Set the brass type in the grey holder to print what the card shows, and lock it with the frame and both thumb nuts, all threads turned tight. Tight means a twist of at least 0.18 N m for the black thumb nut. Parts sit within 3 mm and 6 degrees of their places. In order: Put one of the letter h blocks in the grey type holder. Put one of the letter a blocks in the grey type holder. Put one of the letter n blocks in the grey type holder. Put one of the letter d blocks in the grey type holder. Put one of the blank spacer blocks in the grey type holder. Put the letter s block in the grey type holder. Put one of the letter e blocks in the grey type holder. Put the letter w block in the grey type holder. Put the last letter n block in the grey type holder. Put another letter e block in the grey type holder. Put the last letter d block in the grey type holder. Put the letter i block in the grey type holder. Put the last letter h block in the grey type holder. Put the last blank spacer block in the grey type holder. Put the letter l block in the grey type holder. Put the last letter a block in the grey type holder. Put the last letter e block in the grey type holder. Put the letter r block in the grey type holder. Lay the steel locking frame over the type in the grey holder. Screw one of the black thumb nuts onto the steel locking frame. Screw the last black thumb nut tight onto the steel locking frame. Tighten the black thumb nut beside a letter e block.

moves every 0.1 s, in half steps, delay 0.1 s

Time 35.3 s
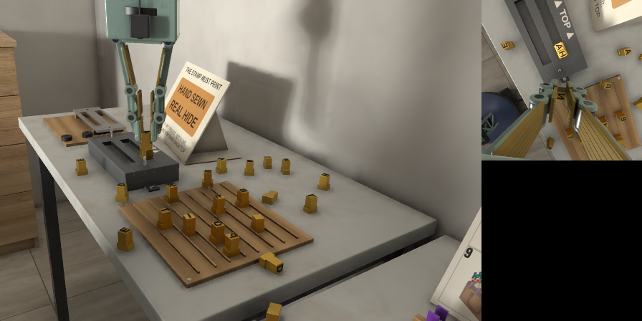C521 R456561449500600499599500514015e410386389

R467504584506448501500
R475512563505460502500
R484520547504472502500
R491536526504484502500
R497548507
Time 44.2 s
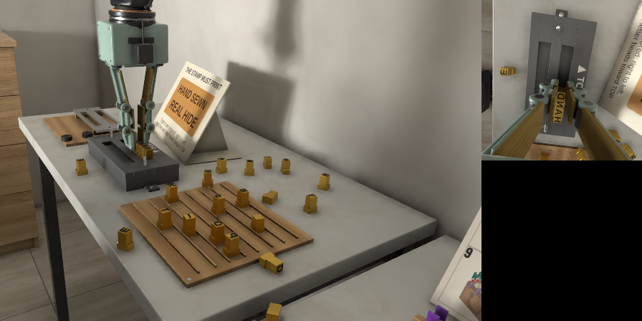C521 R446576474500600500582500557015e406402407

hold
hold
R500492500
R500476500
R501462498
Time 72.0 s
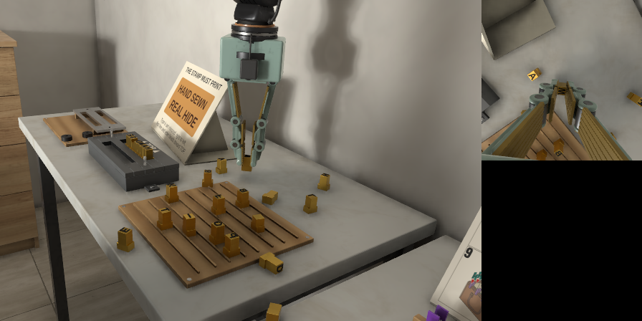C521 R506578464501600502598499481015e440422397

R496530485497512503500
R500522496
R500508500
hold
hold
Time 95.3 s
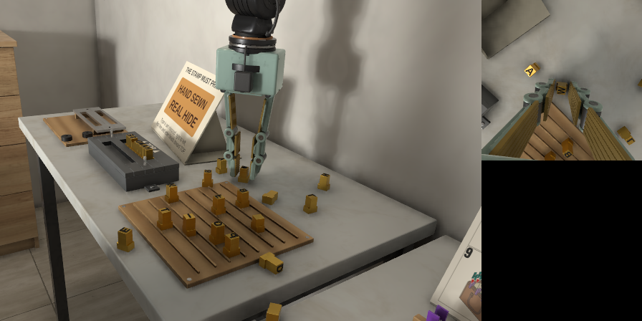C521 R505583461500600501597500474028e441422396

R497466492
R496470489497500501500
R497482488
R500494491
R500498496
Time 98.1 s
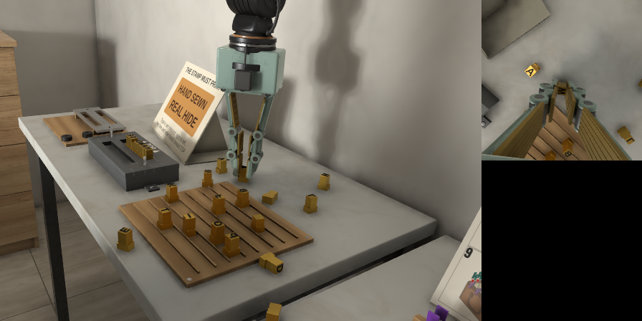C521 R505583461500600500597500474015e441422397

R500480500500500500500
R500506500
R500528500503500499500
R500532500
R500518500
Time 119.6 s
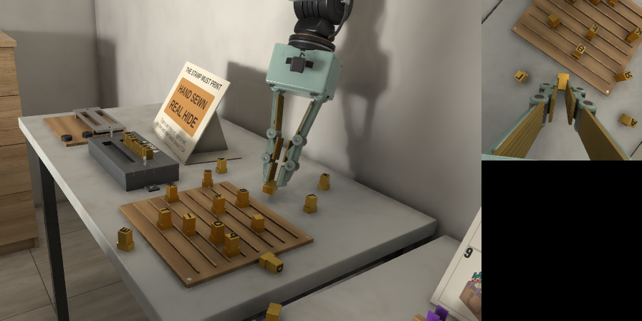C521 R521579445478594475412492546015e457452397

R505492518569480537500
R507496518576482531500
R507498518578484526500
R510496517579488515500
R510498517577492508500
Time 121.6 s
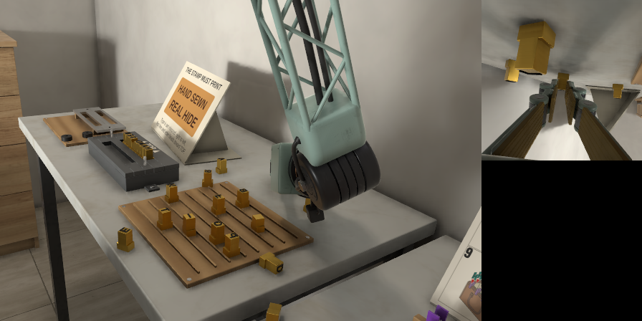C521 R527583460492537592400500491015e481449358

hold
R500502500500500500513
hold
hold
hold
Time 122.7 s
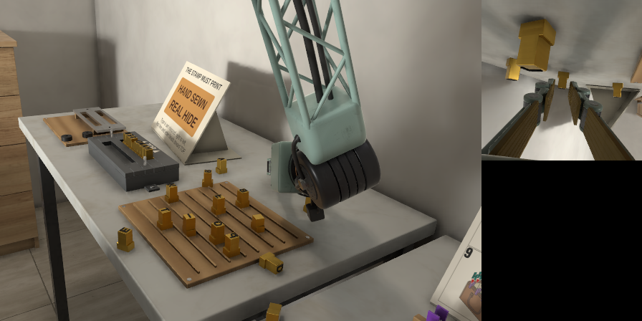C521 R527582459492537592400500492028e480448358

R499476493493490506500
R498482504483482510500
R497490512472474514500
R497496516459474513500
R499502517453478508500
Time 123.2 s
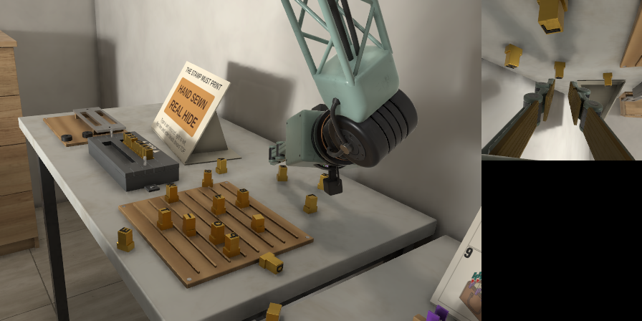C521 R526577459476550583403489478028e479443358

R499496517449482502500
R499500517445488496500
R497500516441494490500
R497498516440500482500
R499498517442504477500
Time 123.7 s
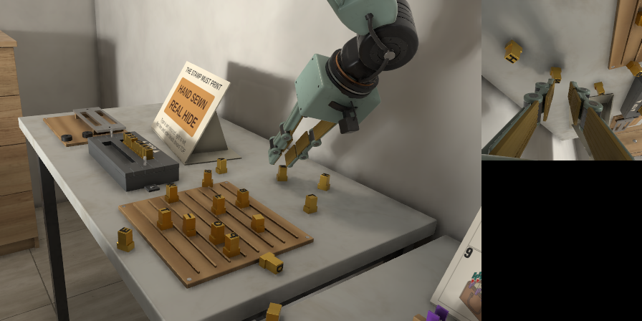C521 R526577463468582548406478475028e471441371

R499496517445506471500
R499498517446510468500
R499498517455510469500
R499498513465508471500
R501500507477506477500
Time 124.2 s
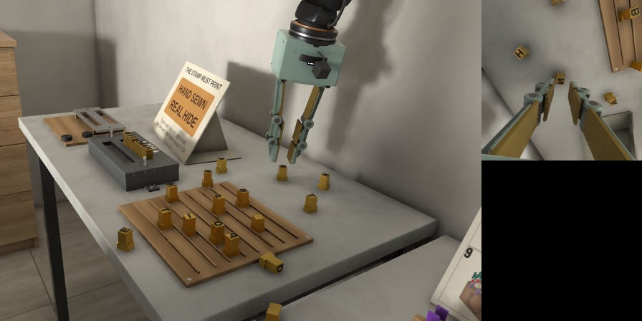C521 R526576467491599509401492489028e456437391

R498500505487504485500
R497500501492500492500
hold
R500500500
hold
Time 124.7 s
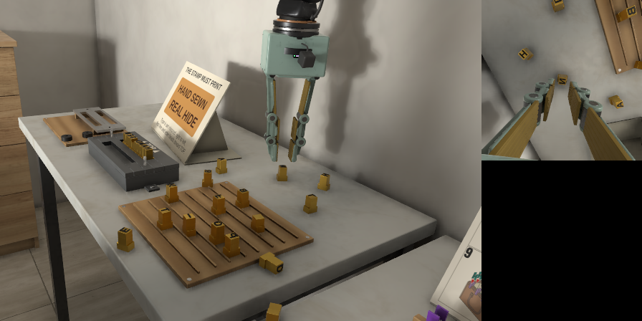C521 R526576468500600500400500491028e450436397

hold
hold
R498518499
R498536499500498500500
R500540500500496500500
R500528500
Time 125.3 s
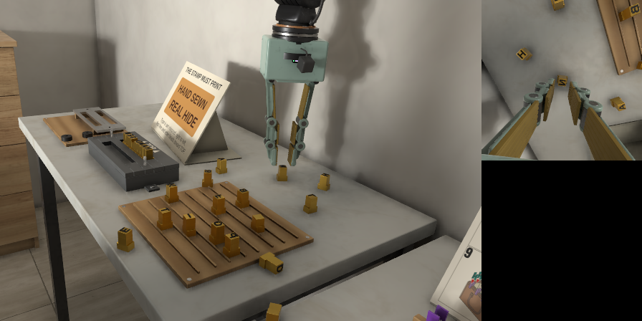C521 R526579468500600500400500491028e450438398

R500512500
hold
hold
R500500500500500500472
hold
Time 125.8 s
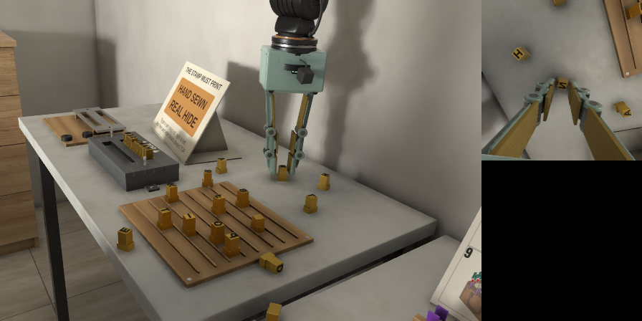C521 R526583468500600500401500489028e451440398

hold
hold
hold
hold
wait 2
R500482500
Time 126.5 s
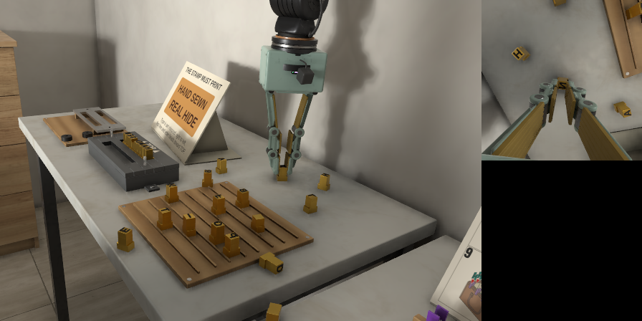C521 R526583468500600500401500489015e451440398

R498460499
R489428500500498500500
R475414498500496500500
R441422494497492501500
R410446491497486501500
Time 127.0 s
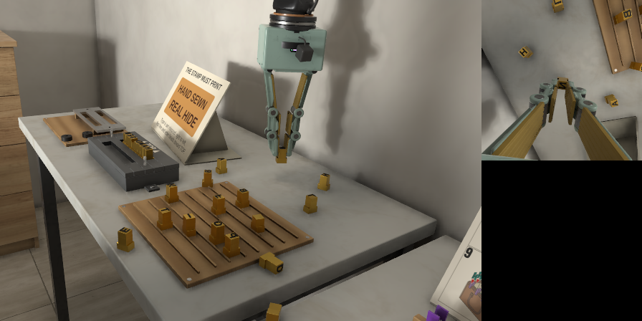C521 R523570468501600501401501488015e447429396

R390476491497484501500
R380490489497484503500
R378500494496482505500
R378502499496482505500
R378502510497482503500
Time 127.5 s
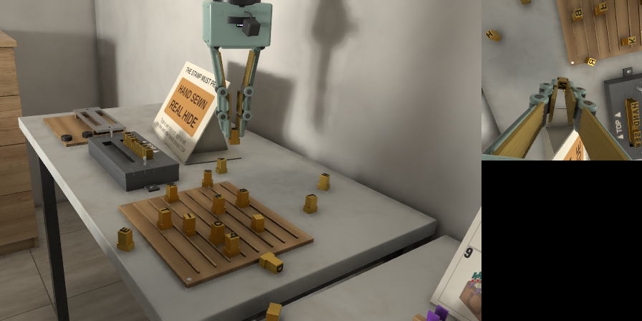C521 R495563465502600501403502474015e430407395

R379502521498482504500
R384500534498482505500
R389500545498482505500
R392502557498482504500
R396502563499482502500
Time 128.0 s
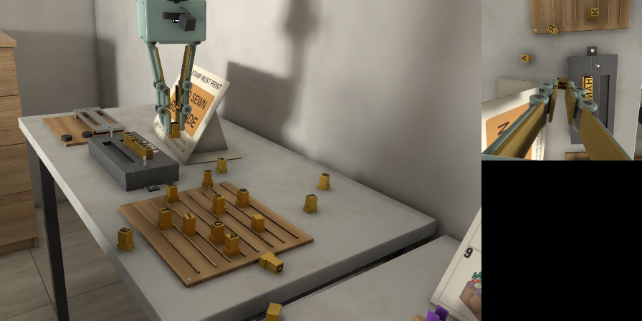C521 R463563472501600500409501458015e412399400

R404504560499482502500
R415504554501484503500
R432508546503488503500
R447510536503492503500
R468512523501494503500
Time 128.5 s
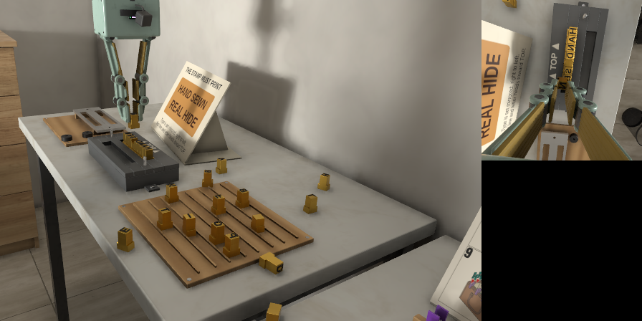C521 R439564487502600499417501445015e398400410

R484512512
R494508504
hold
hold
hold
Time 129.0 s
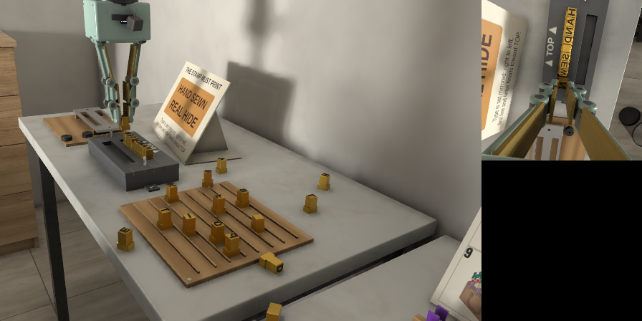C521 R434567490501600500418500443015e396402413

R502512501
R502526501
R503536499
R501534498
R501528498503500499500
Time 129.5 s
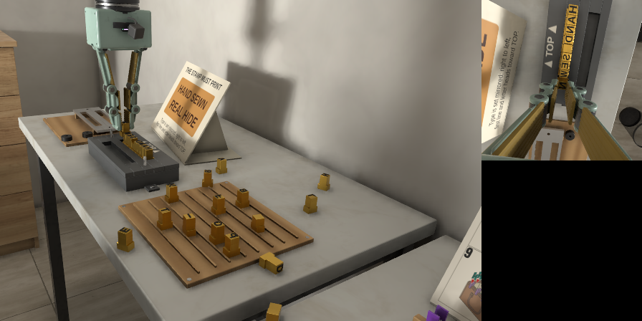C521 R434571490500600499418500443015e397405415

R500522500
R500512500
hold
hold
R500504500500500500510
R500504500500500500505
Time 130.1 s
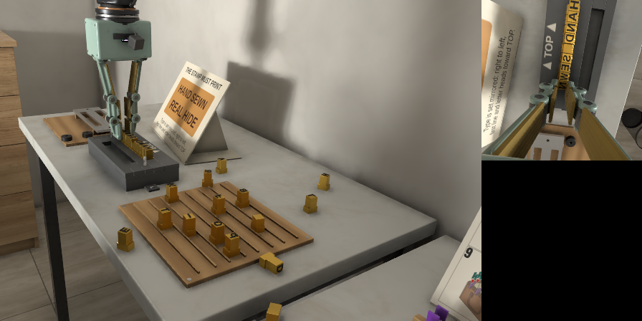C521 R434576490501600500418501443015e398407416

hold
hold
R500488500
R500472500
R502458496
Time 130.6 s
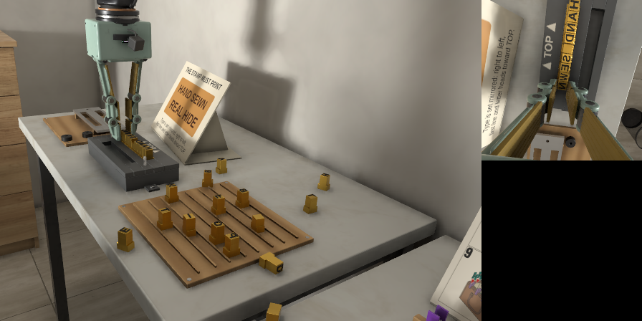C521 R434576490501600500418500443020e398407416

R502456490500502500500
R508464466500510500508
R518476429499522502500
R525490398499530502500
R530498382499536502500
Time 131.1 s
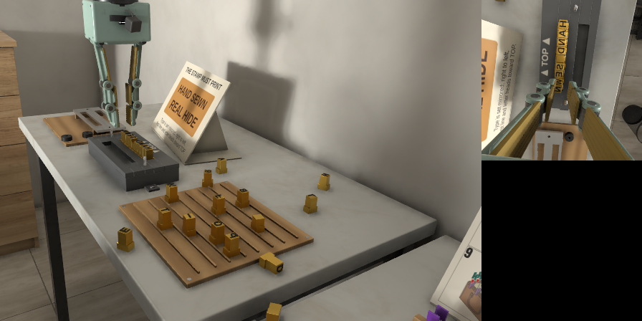C521 R436566482501600501414501450028e398397408

R530502378497538501500
R531502374497538501500
R531502374497538501500
R531502374496536500500
R531502374495536502500
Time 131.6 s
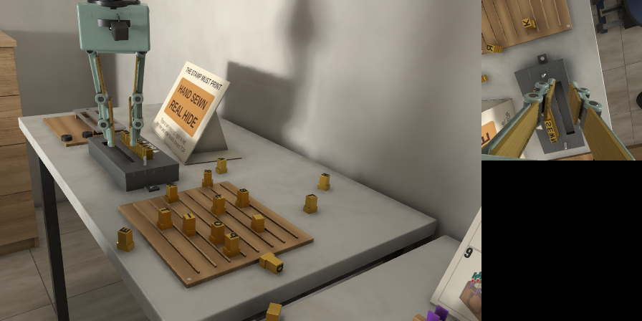C521 R445566449501600502402501482028e405385391

R530502376495538502500
R531502374496538500500
R530504376496538500500
R529504379496536500500
R529506388496534500500
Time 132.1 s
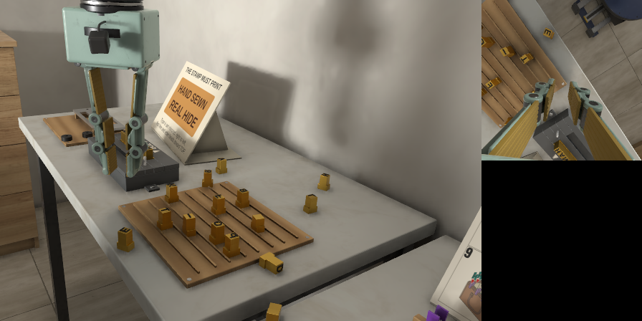C521 R453567415500600502402500518028e415378374

R524510406496528500500
R518516425496522500500
R513520451494514499500
R508520473494508499500
R505516489
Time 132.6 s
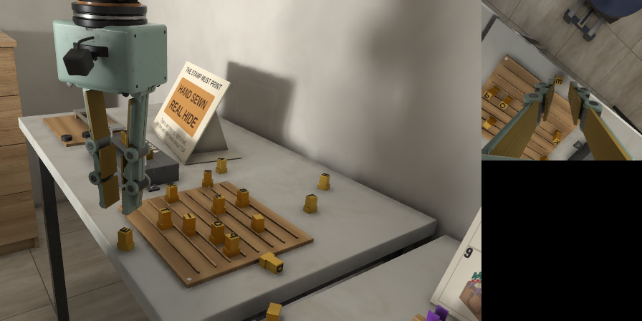C521 R458570392500600502409499540028e423377362

hold
R499500502498500499500
hold
hold
R500516500
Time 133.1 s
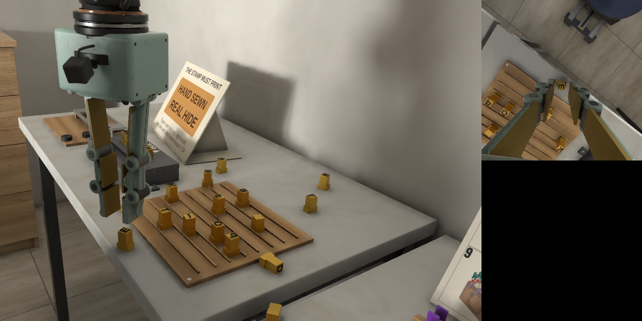C521 R459572391500600500409500542028e424378363

R500532500
R502544501
R500544500
R500536500
R500524500
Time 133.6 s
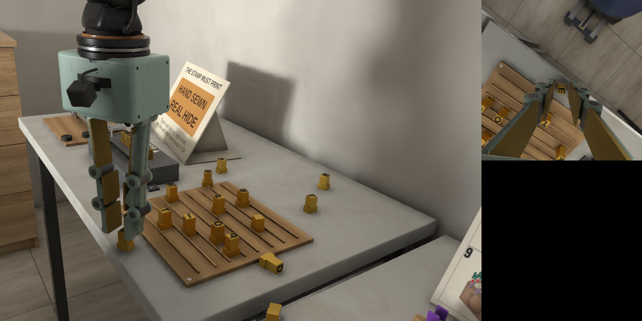C521 R459580391500600500409500542028e429384367

R500508500
hold
hold
R500500500500500500472
hold
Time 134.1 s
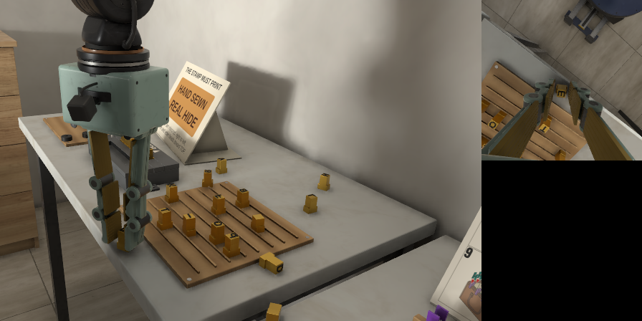C521 R459583391500600500409500542028e431386369

hold
hold
hold
hold
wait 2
R500482500
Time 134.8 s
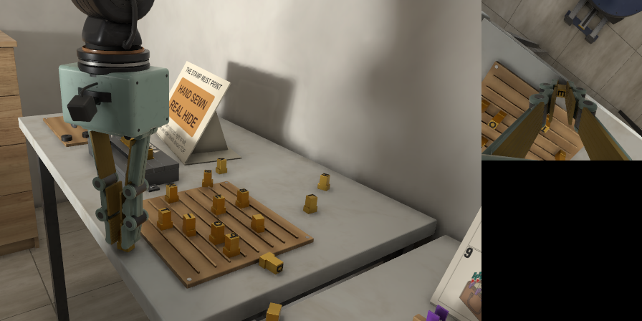C521 R459583391500600500409500542015e431386369

R499460502500498500500
R496428509500496500500
R492410523500492500500
R481420553499482502500
R471448586499472502500
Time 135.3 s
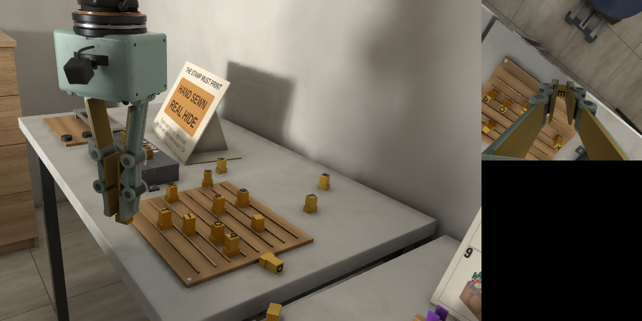C521 R458570393501600500408501539015e422376364

R463476608497466501500
R460490616500462500500
R461498618504462502500
R459500618504462502500
R459498619505460502500
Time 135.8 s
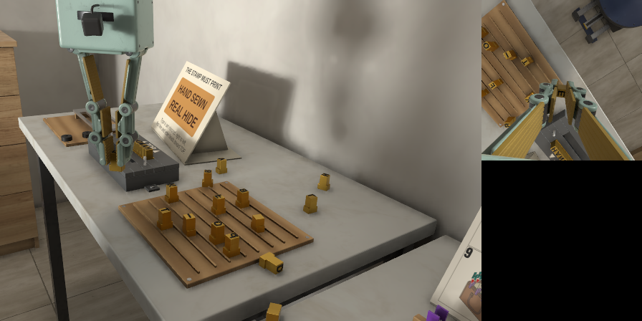C521 R449562420501600498400501509015e409376376

R459498619505460502500
R459498618504462502500
R457500617504462502500
R457498617504462500500
R461500614506462501500
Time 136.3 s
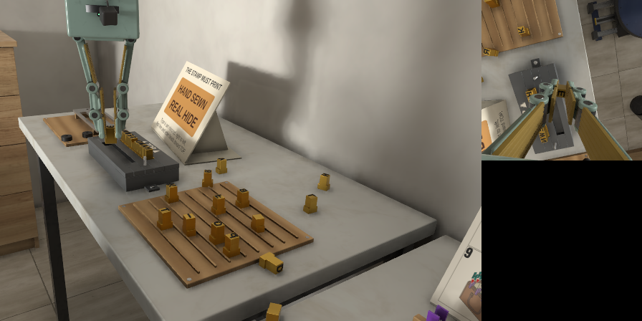C521 R438561452501600497404500473015e400383393

R465502605506466501500
R470506589504470502500
R476512570504478502500
R483522549504484500500
R491536525506492501500
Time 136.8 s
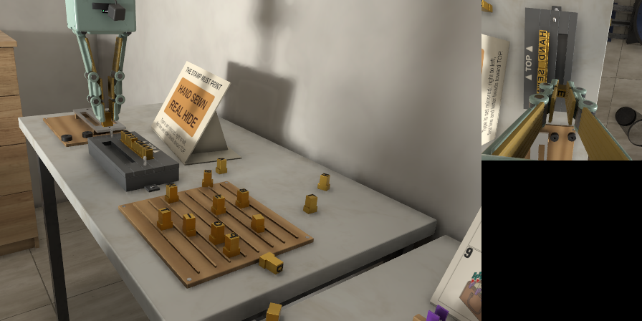C521 R429562477501600497416499446015e393392406

R497548507
R500544500
R501526498
R501510498
hold
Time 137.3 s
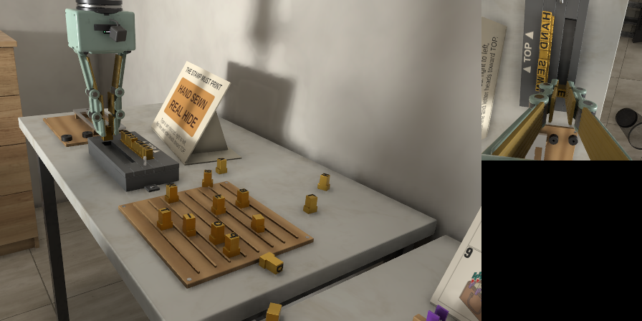C521 R428571481501600500418500443015e394398411

hold
hold
R499510502
R498518504
R498520505
R498514504
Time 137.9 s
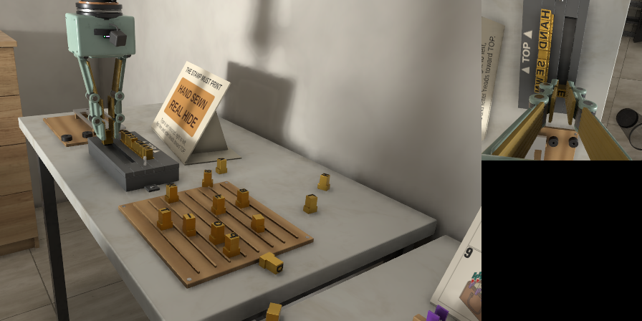C521 R428574481501600500418501443015e395400412

R499508502
hold
hold
hold
R500502500498500499510
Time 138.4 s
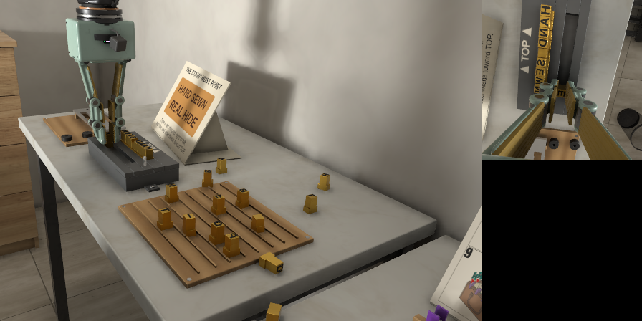C521 R428576482501600501418501443015e395401413

R500502500500498500505
R500502500500498500500
hold
R500496500
R500482500
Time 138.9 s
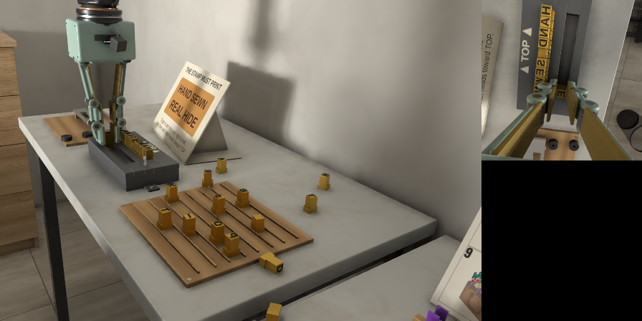C521 R428576482501600500418501442020e395401413

R500466500
R503458497
R509458489499500502508
R531470465497500507500
R554482441495498511500
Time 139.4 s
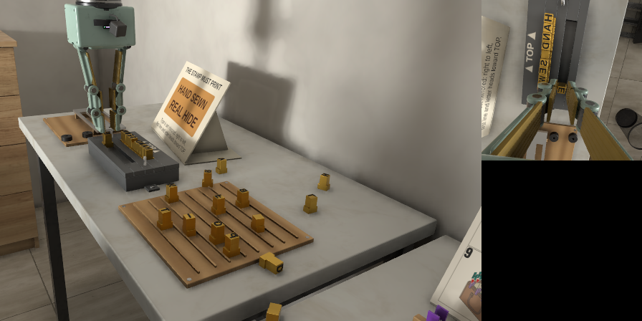C521 R428568480501600500418501442020e394396409

R572494420495496515500
R578500412496496520500
R582502407497498521500
R582502407499498522500
R582500407502498521500
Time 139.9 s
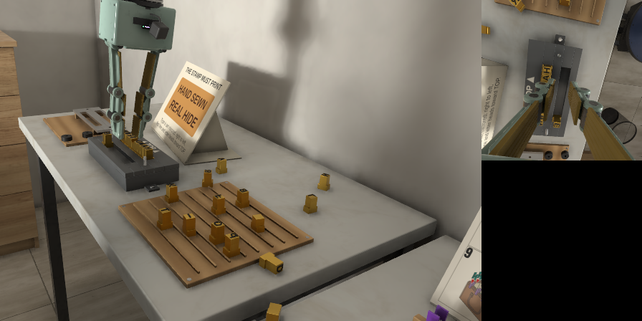C521 R447566460487599498421488440028e412394397

R583502410503498519500
R581502409505500519500
R581502409509500519500
R582502407512500518500
R580502406514500517500
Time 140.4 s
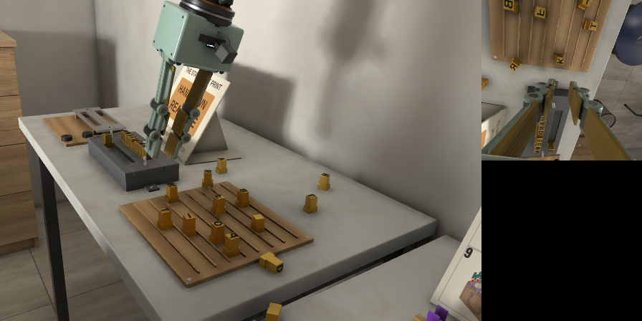C521 R469566435469595503425477438028e435398380

R582502407517500516500
R582502407520502515500
R581502409523502512500
R581502409524502510500
R581500409527502508500
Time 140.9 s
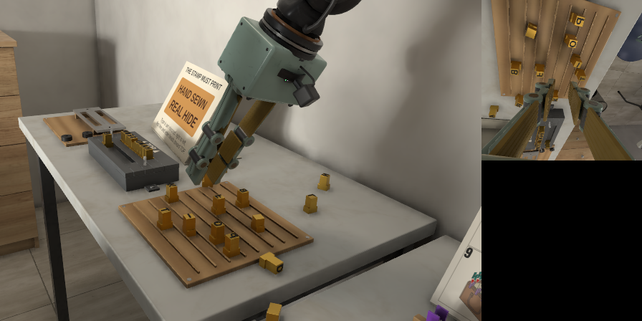C521 R491566410456587520428478434028e458405356

R581502411528502506500
R581502409530502502500
R581508411530502500500
R573516418529504499500
R563528431524504500500
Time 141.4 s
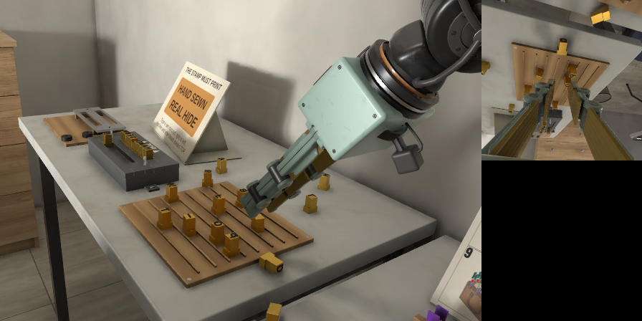C521 R513566385452577542428493431028e475416330

R545540452518502499500
R528546471511502500500
R513538486504502500500
R504526495
R500512500
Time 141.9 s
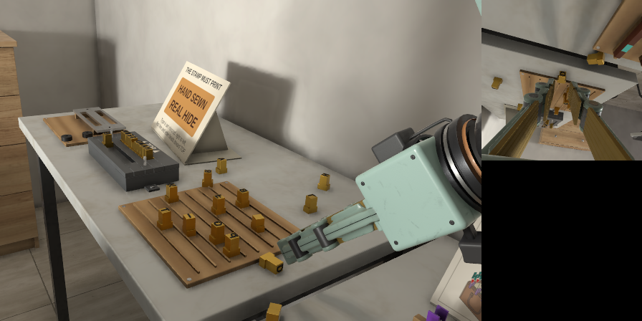C521 R524576373452569554427503432028e485430316

hold
R500500500500500500500
hold
R500502500
R497502503
